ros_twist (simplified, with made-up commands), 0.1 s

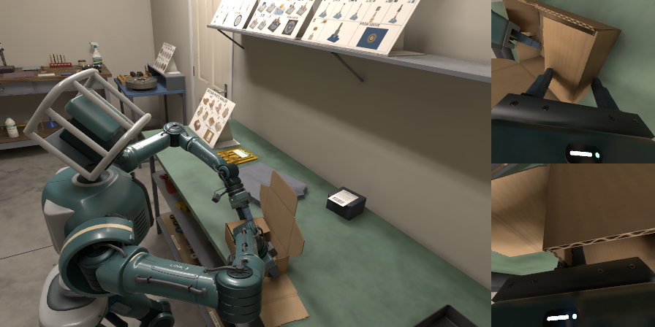R 507 -161 23, 50 0 -87, -1 100 0, 3. L 494 36 67, 19 -61 -77, 3 78 -62, 74. Base. Camera 137 -808 781, 33 83 -45, 94 -35 4

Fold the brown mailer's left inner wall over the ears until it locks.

right_twist: {linear: {x: 0.000, y: 0.000, z: 0.000}, angular: {x: 0.00, y: 0.00, z: 0.00}}
right_gripper: {position: 0.000}
left_twist: {linear: {x: 0.012, y: -0.018, z: -0.040}, angular: {x: 0.76, y: -0.29, z: 0.13}}
left_gripper: {position: 0.068}
cmd_vel: {linear: {x: 0.000, y: 0.000}, angular: {z: 0.00}}
